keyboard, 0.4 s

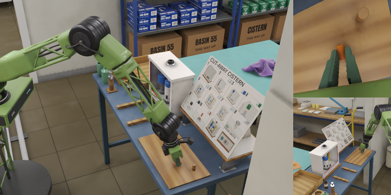R 139 1114 1131, 25 97 7, 28 0 -96, 15. Base. Camera 1908, 0 56 83, 100 0 0

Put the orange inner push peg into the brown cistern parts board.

> f5 x15
